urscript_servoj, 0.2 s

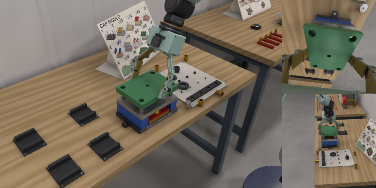R joints 59 30 116 54 30 75, 537 -571 131, 47 0 -88, 0 100 0, 156. Torso joints 56. Camera 1166 99 780, -53 -60 -60, -75 66 0
servoj([1.0234, 0.5290, 2.0169, 0.9413, 0.5199, 1.3012])
rq_move(30)
set_torso([0.056])

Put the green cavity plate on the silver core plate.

servoj([1.0258, 0.5250, 2.0209, 0.9433, 0.5202, 1.2971])
rq_move(44)
